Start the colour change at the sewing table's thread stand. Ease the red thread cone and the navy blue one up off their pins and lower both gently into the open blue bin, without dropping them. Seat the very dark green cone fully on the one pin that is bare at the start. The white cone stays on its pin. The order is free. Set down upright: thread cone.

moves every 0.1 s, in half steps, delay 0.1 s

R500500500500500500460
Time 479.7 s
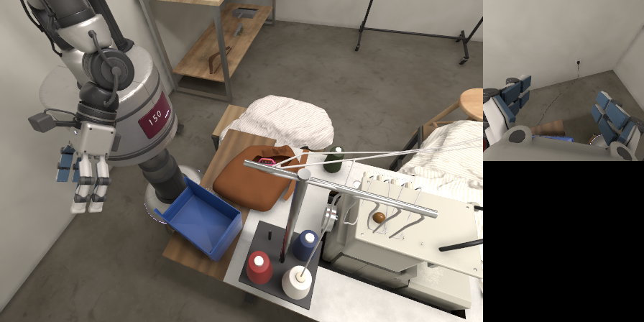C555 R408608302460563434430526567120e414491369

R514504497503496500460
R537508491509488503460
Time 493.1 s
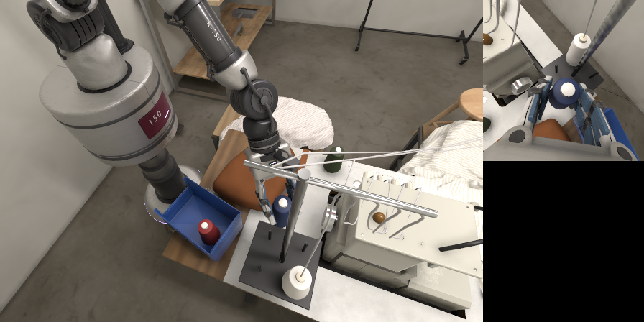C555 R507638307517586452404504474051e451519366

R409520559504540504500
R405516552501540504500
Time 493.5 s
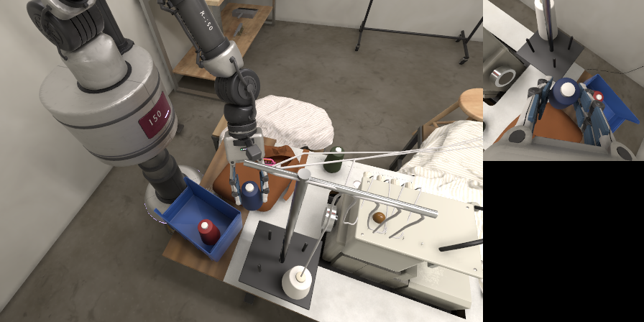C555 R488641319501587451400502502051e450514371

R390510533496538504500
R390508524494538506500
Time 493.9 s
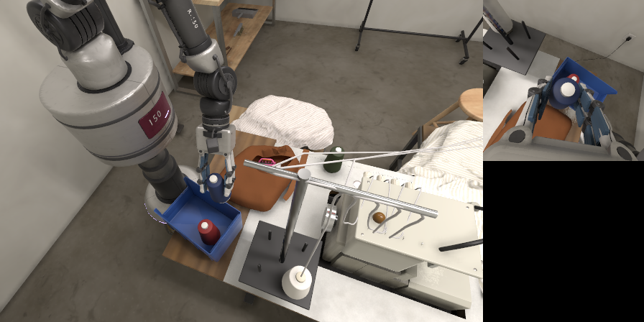C555 R466643325485585450404500528051e448512371

R394516500492538506500
R404522496492536506500
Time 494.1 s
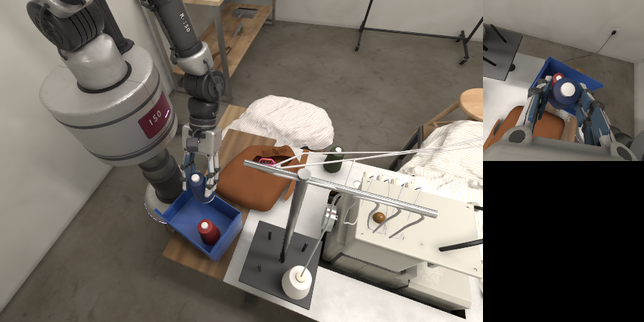C555 R454644326478583450409500541051e448513369

R425530494492530506500
R452532495493520504500
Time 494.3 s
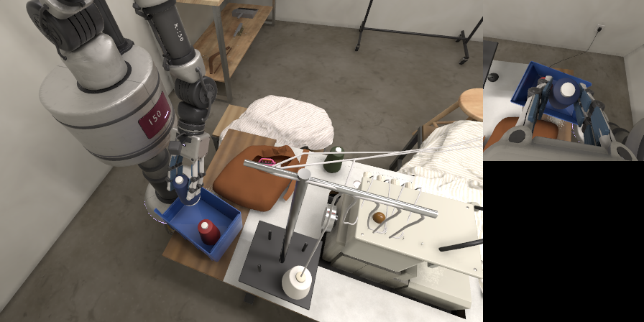C555 R444647325470581451415500553051e448516366

R476522499497510503500
hold
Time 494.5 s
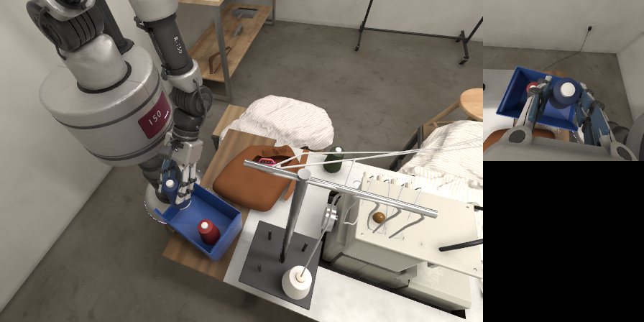C555 R440651325465580451418500558051e450519364

hold
R500500500
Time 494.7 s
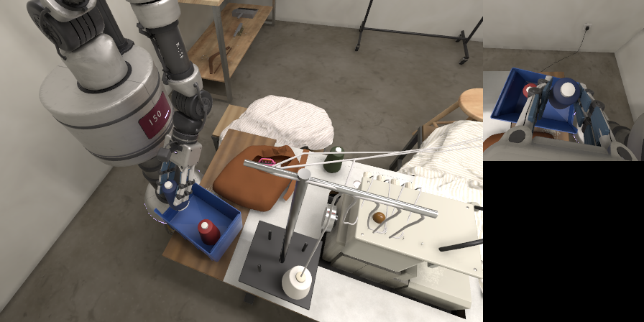C555 R440651325465580451419500558051e450519364

hold
R500504500
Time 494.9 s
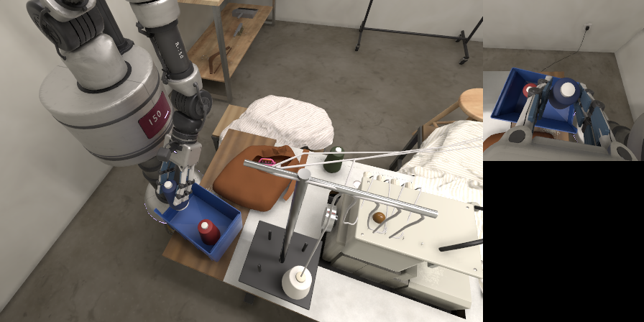C555 R440651325465580451419500558051e450519364

R500520500
R501544501
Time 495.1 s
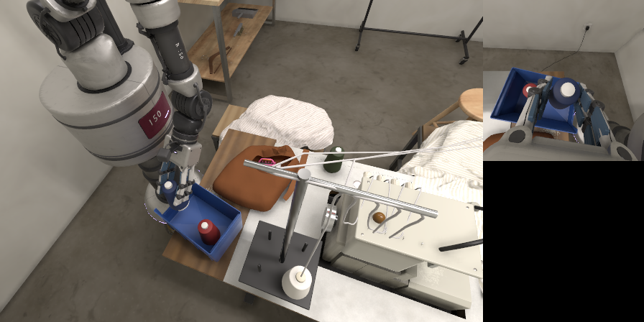C555 R440652325465580451419500558051e451520363

R503566500
R503580500
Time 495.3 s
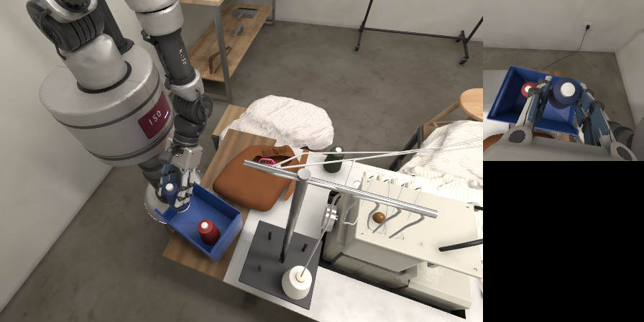C555 R440657325465580451419500558051e454527361

R500586500
R499584501
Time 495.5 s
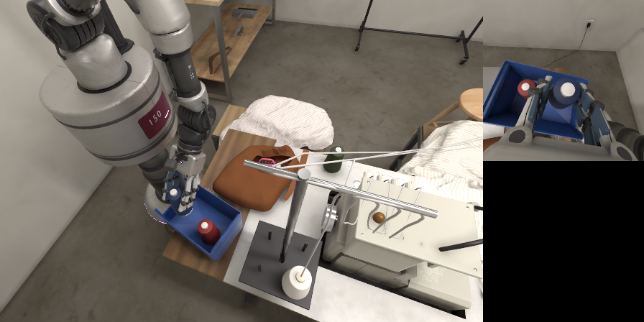C555 R440664325465580451419499558051e456531360

R500576503
R501568501
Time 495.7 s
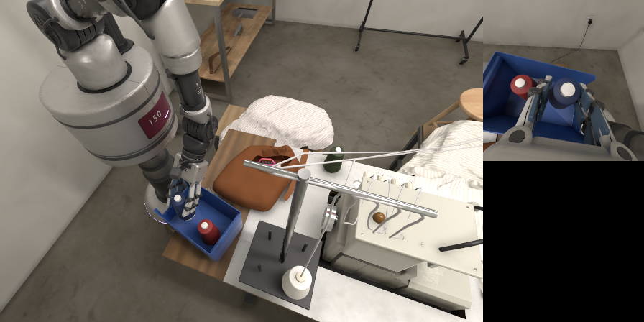C555 R440675325464580451419499558051e460544358

R501552501
R500538500
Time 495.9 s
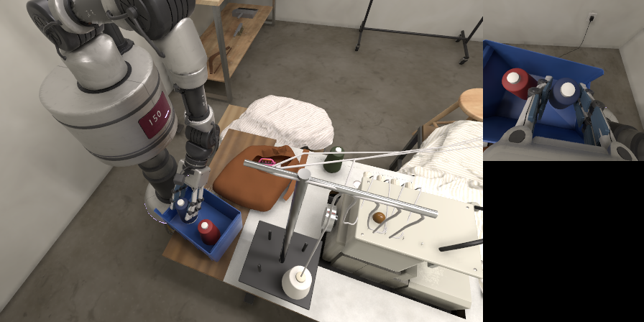C555 R440682325465580451419499558051e462550357

R500524500
R500518500
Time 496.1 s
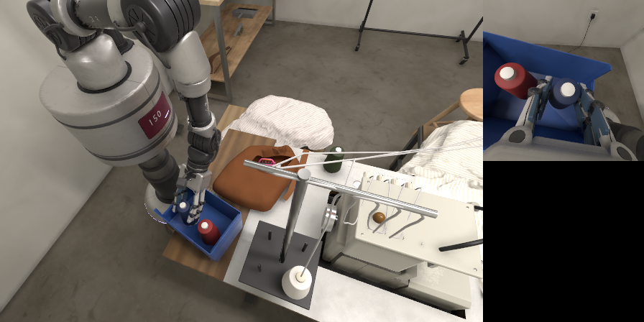C555 R440686325465580451419500558051e462553357

R500514500
R500514500
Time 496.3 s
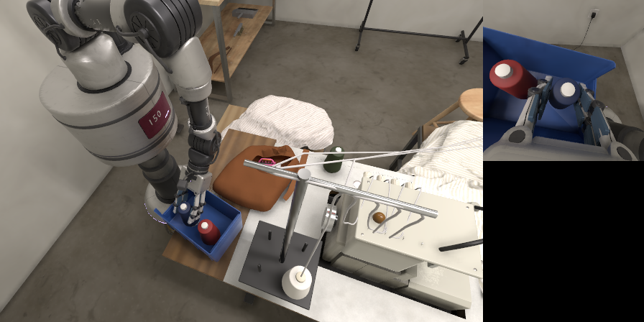C555 R440688325465580451418500558051e462555356

hold
hold
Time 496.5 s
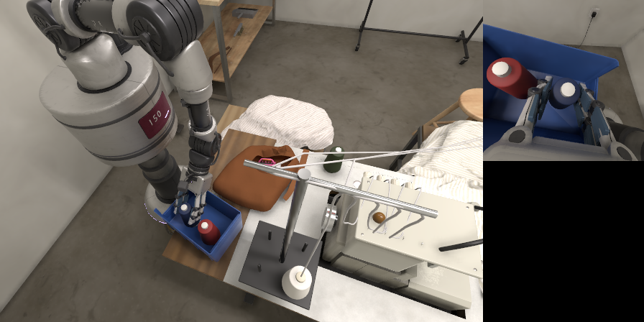C555 R440688325465580451419500558051e462555356

R500506500500500500513
hold
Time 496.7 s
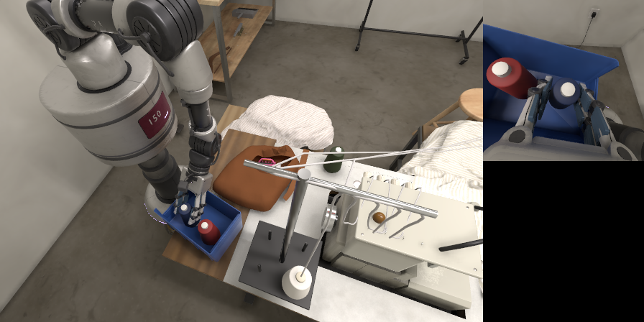C555 R440688325465580451419500558051e462555356

hold
hold
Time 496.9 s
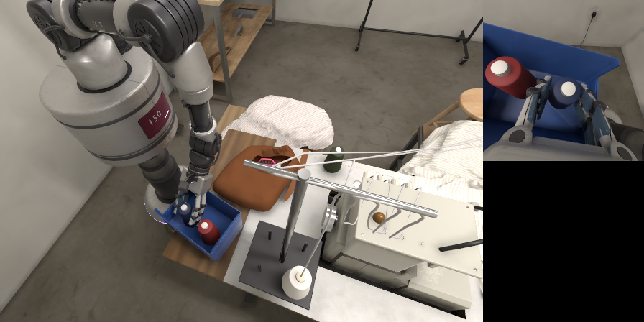C555 R440689325465580451418500558061e463556356

R500494500
R501476501
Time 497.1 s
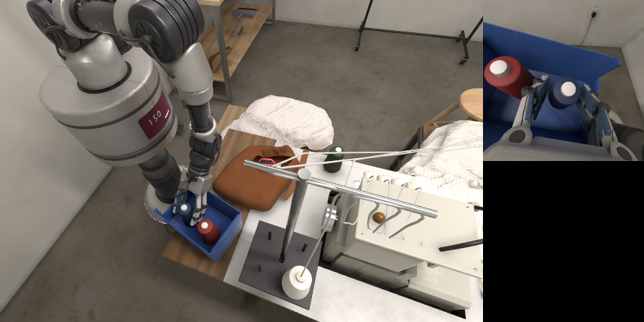C555 R440689325465580451418500558064e462556356

R501452501
R503430503500498500500
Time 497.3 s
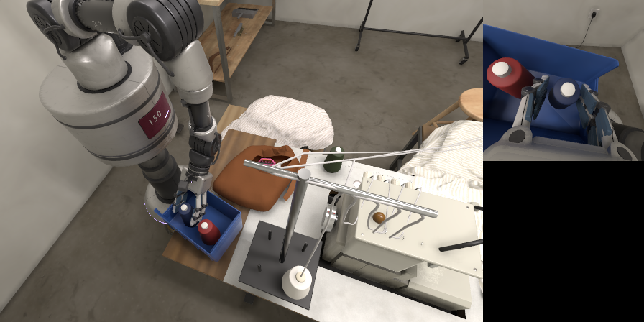C555 R440687325465580451418500558064e462554357

R509420503501494501500
R530424512504486501500
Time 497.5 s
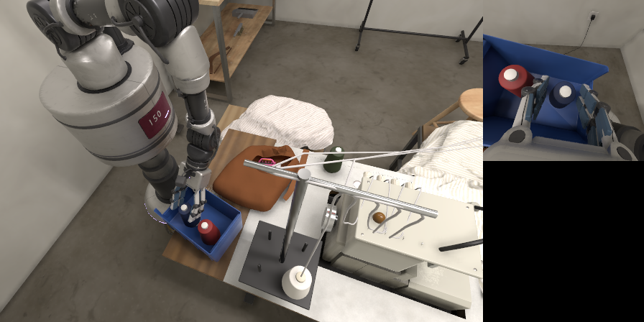C555 R441678325466580450418500557064e460542359

R554432522504478501515
R577444530503472503500
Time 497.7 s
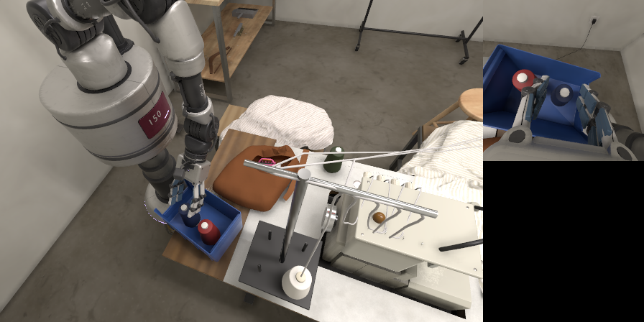C555 R444670327469581450414499552064e460534363

R591456535504468504500
R600468541506466503500
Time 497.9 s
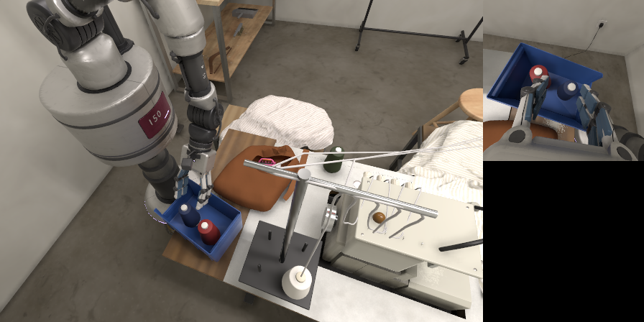C555 R453664330473581447409497542071e461530370

R602474541506464500500
R602480541506466500500
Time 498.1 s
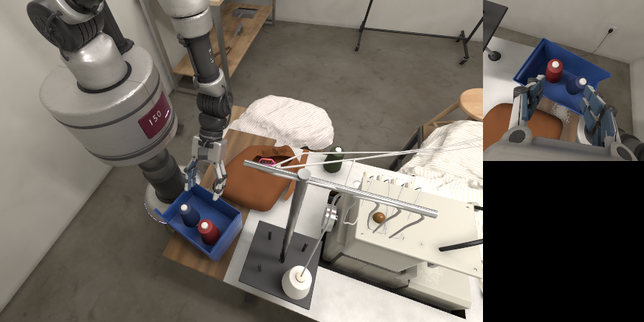C555 R464661334479582446405496530079e462527376

R604484542504466501500
R605488544504468501500
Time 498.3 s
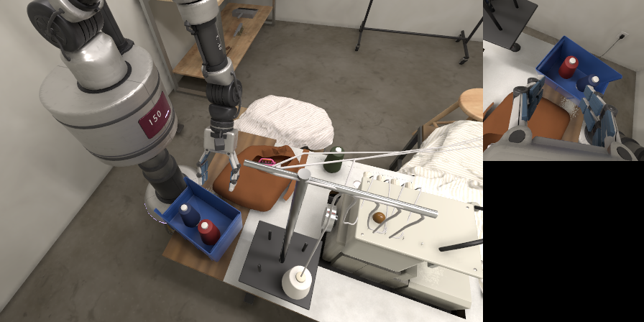C555 R474659339486583446402495518079e463527382

R605490544506468500500
R601492542506468500500
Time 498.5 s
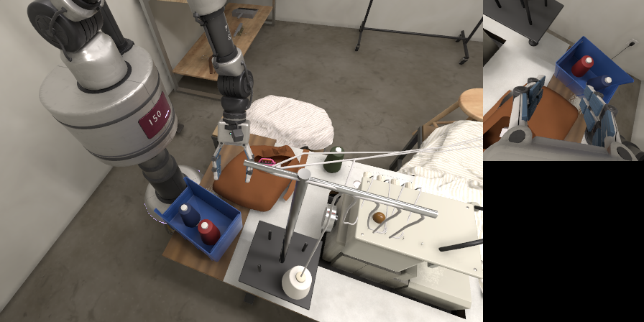C555 R486658344492583445400494506079e464527386

R602494544507466501500
R602496544507468501500
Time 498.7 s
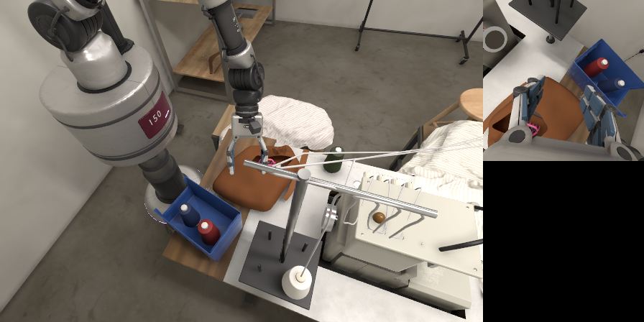C555 R496657348498584447400494494079e465528389

R604496542507468498500
R604500542507466498500
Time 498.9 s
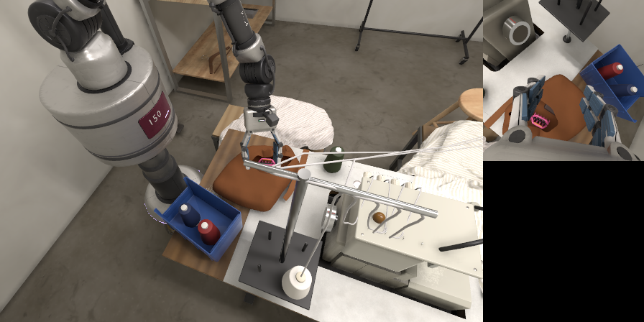C555 R507656353503586449402493482079e467530392

R605502544506466500500
R602506544506466500500
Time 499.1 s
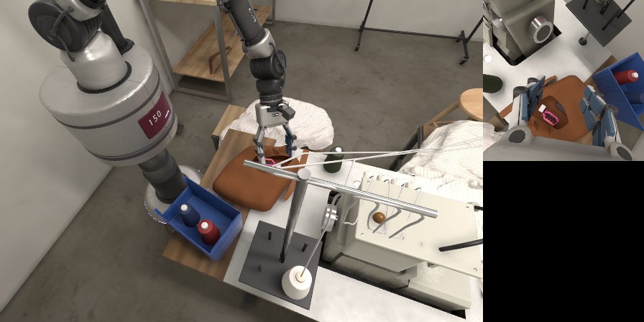C555 R519656358510587452405494470079e468533394

R602508541504464499500
R605510541506464497500
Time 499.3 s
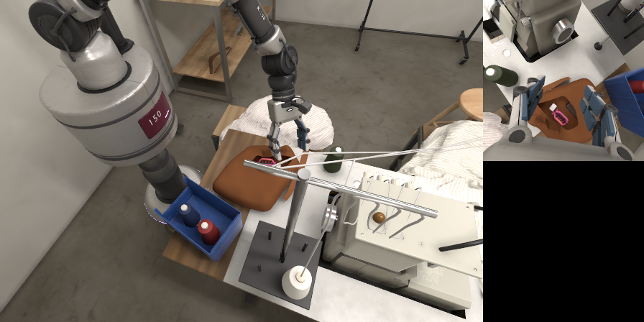C555 R530657362515588455409494458079e470537396

R605514541504464496500
R604518539504462496500
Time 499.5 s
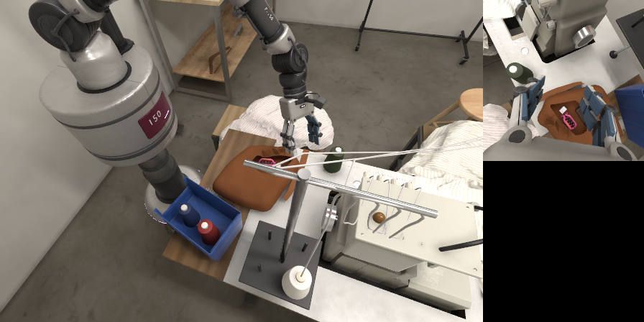C555 R541658367521589459415496447079e472542397

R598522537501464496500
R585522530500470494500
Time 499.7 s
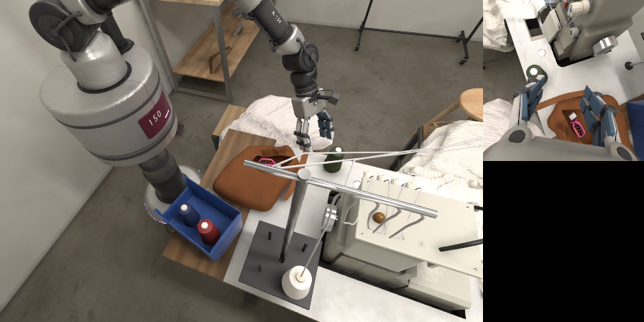C555 R551660371528589463424497436079e474549398

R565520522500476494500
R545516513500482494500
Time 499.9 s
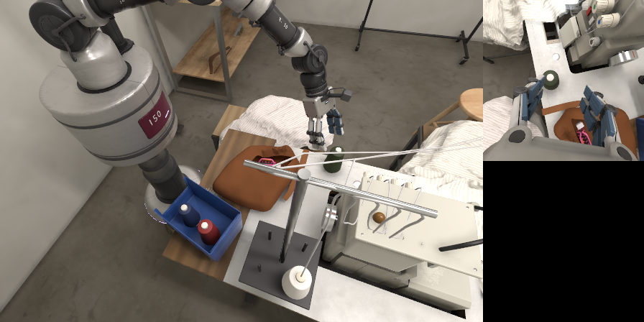C555 R560663374532588466430498428079e476555399

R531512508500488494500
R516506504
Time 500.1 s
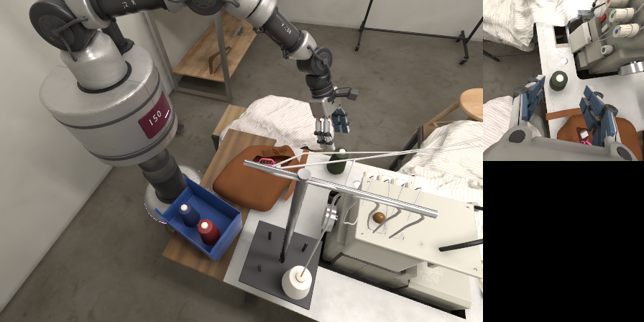C555 R564664376536588468435499424079e476558399

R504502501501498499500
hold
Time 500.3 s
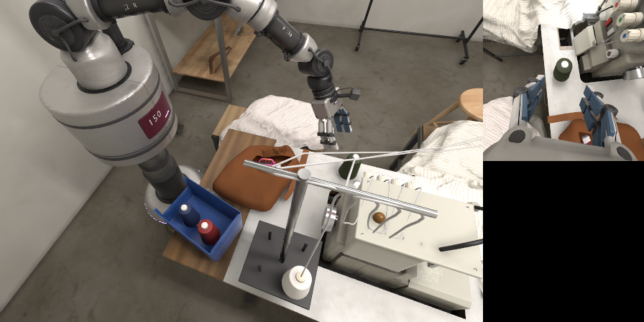C555 R566665376537587469436500423079e476559399

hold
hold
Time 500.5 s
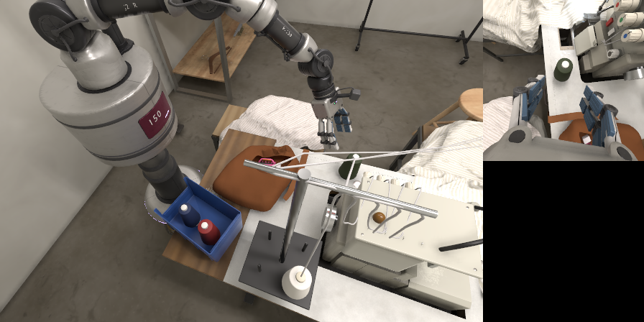C555 R565664376537587469436500423079e476559399

hold
R506500494493496496500
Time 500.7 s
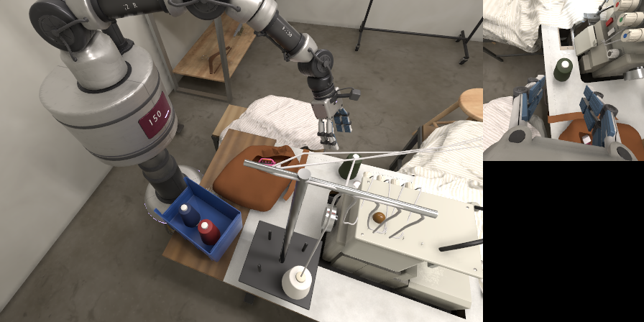C555 R565664376537587469436500423079e476559399

R513502490489492492500
R520504488486490486500
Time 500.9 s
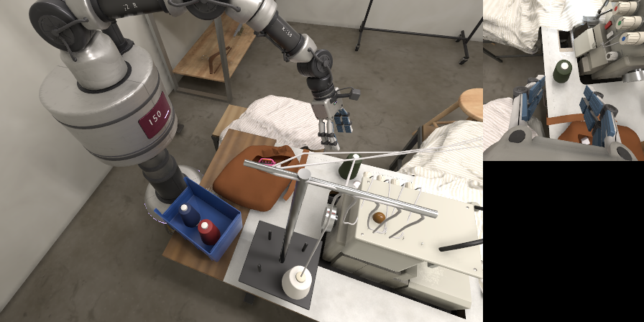C555 R567665375541585467438499421079e476559399

R525504485484486485500
R527504484486482483500
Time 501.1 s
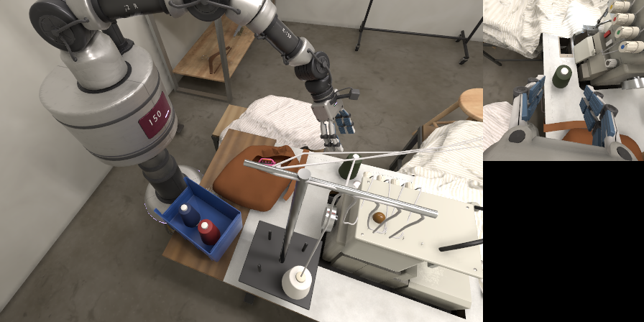C555 R569665373547581464442497419079e476560399

R527504484490482482500
R525504485494482483500
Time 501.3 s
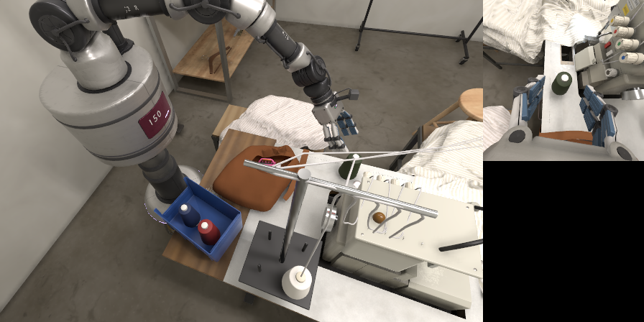C555 R572665372554576464447498415079e476561398

R522504488496484487500
R517502491497488492500
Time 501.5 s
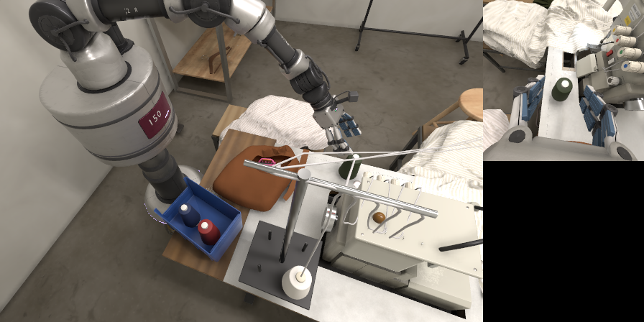C555 R574666370560573466452499412079e476563396

R511500494500492494500
R507500496500494497500
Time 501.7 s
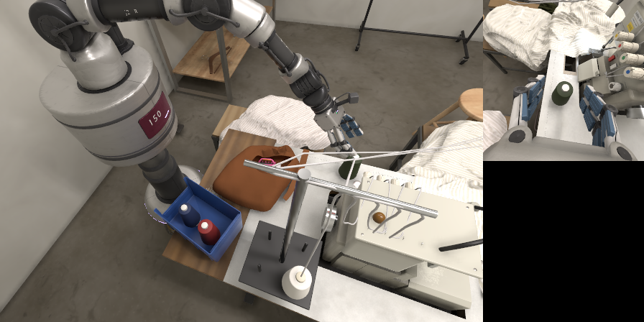C555 R576666370563571468455500411079e476563395

R506500497
hold
